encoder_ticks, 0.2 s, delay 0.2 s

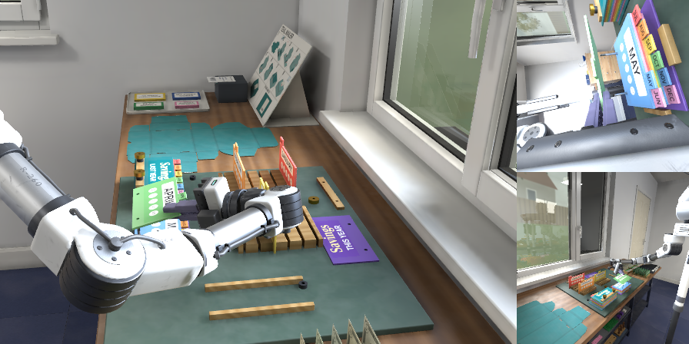R joints 50 60 -95 90 135 -106 -16, 563 113 122, -84 49 -22, 26 0 -97, 3. Torso joints 670. Base. Camera 540 -859 627, 17 90 -40, 98 -18 2
2618,2731,965,3071,3587,847,1866,3,670,0,0,2048

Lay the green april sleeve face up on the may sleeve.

2616,2725,962,3056,3578,842,1854,0,670,0,0,2048
